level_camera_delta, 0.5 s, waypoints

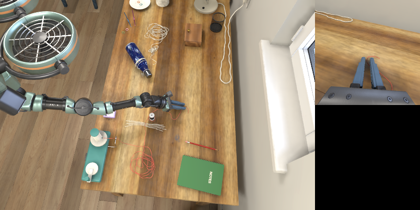R 132 1190 582, 81 57 13, 16 0 -99, 14. Camera 1954, -1 90 44, 100 1 0

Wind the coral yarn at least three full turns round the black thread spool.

R500503500499500501497
